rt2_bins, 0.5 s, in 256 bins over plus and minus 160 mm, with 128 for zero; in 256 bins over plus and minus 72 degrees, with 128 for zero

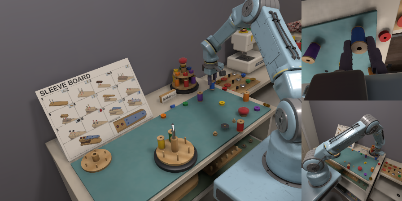R 602 -259 61, 0 0 -100, 0 -100 0, 24. Camera -135 595 645, 72 -47 -51, -60 -79 -12

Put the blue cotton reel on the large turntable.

0 82 184 154 128 128 128 255
